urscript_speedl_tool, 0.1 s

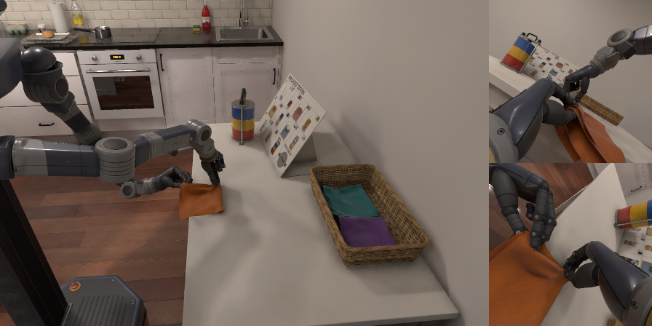R -102 733 977, 32 90 -30, -7 34 94, 0, tips 17 45 122, 24 55 125, 6 55 125, -10 43 56, -22 41 51. L -203 736 970, 83 3 -56, -50 50 -71, 0, tips 15 -37 125, 24 -50 125, 9 -52 126, -10 -43 56, -22 -42 51. Base. Camera 1604, 0 55 83, 100 0 0

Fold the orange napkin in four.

speedl(in_tool([0.000, 0.000, 0.000, 0.00, 0.00, 0.00]), a=5) # right
rq_move(255) # right
set_thumb([0.000, 0.000, 0.000]) # right
set_index([0.000, 0.000, 0.000]) # right
set_middle([0.000, 0.000, 0.000]) # right
set_ring([0.000, 0.000, 0.000]) # right
set_little([0.000, 0.000, 0.000]) # right
speedl(in_tool([-0.010, -0.001, -0.003, 0.02, 0.03, -0.05]), a=5) # left
rq_move(255) # left
set_thumb([0.000, 0.000, 0.000]) # left
set_index([0.000, 0.000, 0.000]) # left
set_middle([0.000, 0.000, 0.000]) # left
set_ring([0.000, 0.000, 0.000]) # left
set_little([0.000, 0.000, 0.000]) # left
set_base([0.000, 0.000, 0.00])
